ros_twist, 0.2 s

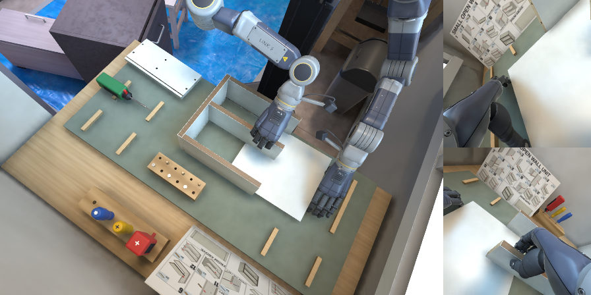R 478 146 132, 0 0 -100, 100 3 0, 10, tips 15 35 124, 21 60 125, 4 60 125, -13 59 122, -28 59 109. L 480 376 27, 0 13 -99, -100 -4 0, 96, tips 15 36 106, 21 -130 107, 4 -131 109, -13 -131 105, -31 -125 83. Base. Camera 831 146 840, -33 -14 -93, -55 83 7

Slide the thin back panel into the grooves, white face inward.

right_twist: {linear: {x: 0.000, y: 0.000, z: 0.000}, angular: {x: 0.00, y: 0.00, z: 0.00}}
right_gripper: {position: 0.000}
right_thumb: {thumb_x: 0.000, thumb_y: 0.000, thumb_z: 0.000}
right_index: {index_x: 0.000, index_y: 0.000, index_z: 0.000}
right_middle: {middle_x: 0.000, middle_y: 0.000, middle_z: 0.000}
right_ring: {ring_x: 0.000, ring_y: 0.000, ring_z: 0.000}
right_little: {little_x: 0.000, little_y: 0.000, little_z: 0.000}
left_twist: {linear: {x: 0.001, y: -0.007, z: 0.001}, angular: {x: 0.00, y: 0.00, z: 0.00}}
left_gripper: {position: 0.096}
left_thumb: {thumb_x: 0.000, thumb_y: 0.000, thumb_z: 0.000}
left_index: {index_x: 0.000, index_y: 0.000, index_z: 0.000}
left_middle: {middle_x: 0.000, middle_y: 0.000, middle_z: 0.000}
left_ring: {ring_x: 0.000, ring_y: 0.000, ring_z: 0.000}
left_little: {little_x: 0.000, little_y: 0.000, little_z: 0.000}
cmd_vel: {linear: {x: 0.000, y: 0.000}, angular: {z: 0.00}}
